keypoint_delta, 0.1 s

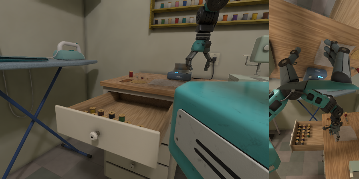R 304 41 671, -2 100 5, -100 -2 6, 61, tips 0 -43 122, 19 32 123, 0 32 123, -19 32 123. Camera 936, 1 24 97, 100 -4 0

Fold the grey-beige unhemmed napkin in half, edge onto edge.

R490526541485501501512499511t500510500i500495500m500495500r500495500
